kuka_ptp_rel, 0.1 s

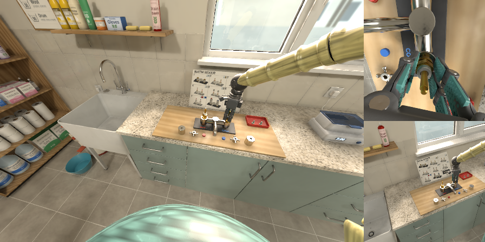R joints 134 22 27 98 -44 -52 149, 777 -187 112, -1 0 -100, 92 -39 -1, 29. Torso joints 656. Base. Camera 134 13 612, 74 12 -66, 16 -99 0

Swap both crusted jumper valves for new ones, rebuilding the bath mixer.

PTP_REL {A1 -0.07, A2 0.01, A3 0.02, A4 -0.08, A5 0.00, A6 -0.03, A7 -0.04}
GRIP(0.0)
